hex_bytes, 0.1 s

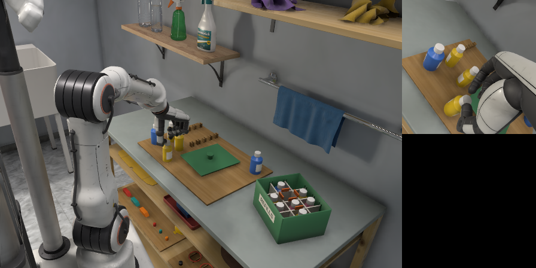R -104 691 1140, 0 100 0, 49 0 87, 12, tips 24 43 155, 25 90 157, 9 62 105, -14 57 94, -30 55 85. Base. Camera 787, 2 50 87, 100 -4 0

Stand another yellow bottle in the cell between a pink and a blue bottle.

800800800800800800ECA8008008008027F47FB800800800800800800800800800800800800
